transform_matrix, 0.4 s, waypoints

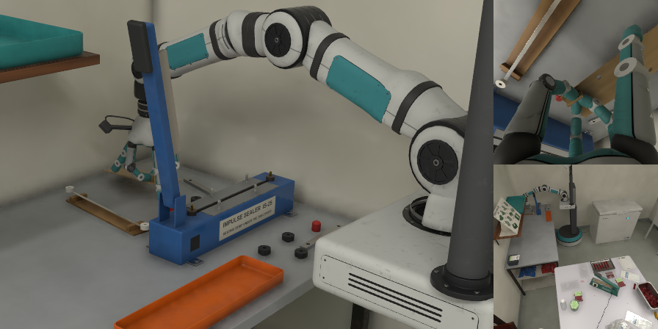R 781 -38 862, 0 0 -100, -21 -98 0, 3, tips 0 -8 132, 99 -32 141, 6 9 133, -5 9 133, -95 -31 143. Base. Camera -454 1107 1498, 61 -72 -33, -75 -66 5
matrix: 0.978 -0.207 0.002 0.781 -0.207 -0.978 0.003 -0.038 0.001 -0.003 -1.000 0.862; gripper: 0.003; thumb: 0.000 -0.008 0.132; index: 0.099 -0.032 0.141; middle: 0.006 0.009 0.133; ring: -0.005 0.009 0.133; little: -0.095 -0.031 0.143
base: 0.000 0.000 0.000

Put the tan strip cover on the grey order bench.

matrix: 0.979 -0.206 0.002 0.782 -0.206 -0.979 0.002 -0.039 0.002 -0.003 -1.000 0.835; gripper: 0.009; thumb: 0.001 0.012 0.112; index: 0.099 -0.032 0.140; middle: -0.004 -0.012 0.110; ring: 0.002 -0.013 0.111; little: -0.100 -0.032 0.140
